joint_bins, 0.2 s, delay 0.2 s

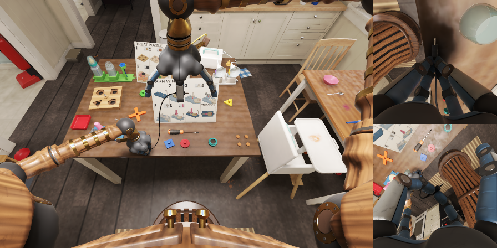R joints 27 109 -86 120 108 -84 -87, 499 20 521, 0 0 -100, -100 -1 0, 6, tips 0 -13 163, 116 0 177, 0 12 163, -115 0 177. L joints 72 57 -121 110 -127 72 93, 495 242 25, -1 -14 -99, 74 67 -10, 0, tips 0 10 184, 12 -2 185, 0 -10 184, -11 0 184. Torso joints 587. Base. Head 0 57. Camera 107 2 938, 54 0 -84, 0 -100 0

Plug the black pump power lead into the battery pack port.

128 128 128 128 128 128 128 0 128 128 128 128 128 128 128 128 128 128 128 128 128 128 128 128 128 128 128 0 128 121 123 119 128 120 128 137 120 135 128 120 128 128 128 128 128 128
